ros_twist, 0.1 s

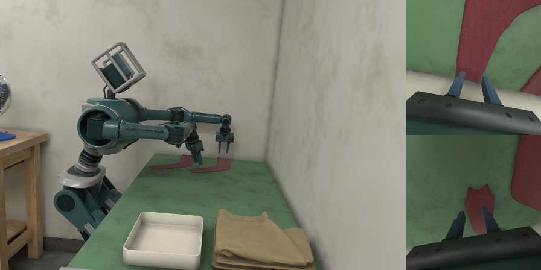R 456 178 62, 27 20 -94, -58 81 0, 38. L 603 441 66, 0 20 -98, -100 0 0, 38. Base. Camera 498 -1521 551, -2 98 -20, 100 3 7

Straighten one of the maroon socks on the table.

right_twist: {linear: {x: 0.000, y: 0.000, z: 0.000}, angular: {x: 0.00, y: 0.00, z: 0.00}}
right_gripper: {position: 0.038}
left_twist: {linear: {x: 0.000, y: 0.000, z: 0.000}, angular: {x: 0.00, y: 0.00, z: 0.00}}
left_gripper: {position: 0.038}
cmd_vel: {linear: {x: -0.002, y: 0.056}, angular: {z: -0.01}}
